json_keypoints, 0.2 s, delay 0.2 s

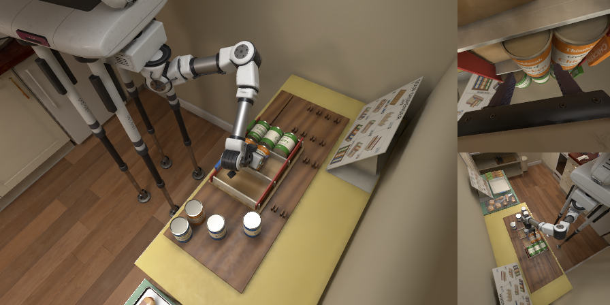R 687 -75 113, 14 69 -71, -98 19 -1, 69. Base. Camera 905 -682 1093, -28 48 -83, 91 42 -6
{"arm": {"points": [669.7, -158.6, 197.8, 730.3, -84.0, 113.4, 643.2, -66.7, 112.7]}, "base": [0.0, 0.0, 0.000]}

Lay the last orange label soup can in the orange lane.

{"arm": {"points": [662.1, -173.4, 237.2, 727.5, -114.5, 140.0, 623.6, -94.9, 139.5]}}
